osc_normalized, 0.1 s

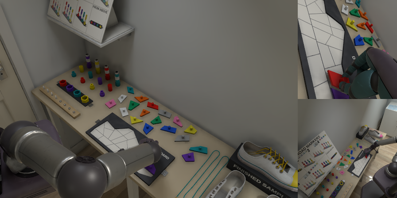R 452 -38 45, 1 1 -100, 38 92 2, 1, tips 15 35 125, 16 57 126, 6 44 65, -10 42 58, -22 41 52. Camera 208 -582 955, 31 65 -69, 90 -43 1

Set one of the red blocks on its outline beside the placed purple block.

[0.005, -0.004, -0.016, 0.000, 0.000, 0.000, 1.00, 0.006, -0.003, 0.000, 0.000, 0.000, 0.000, 0.000, 0.000, 0.000, 0.000, 0.000, 0.000, 0.000, 0.000, 0.000]
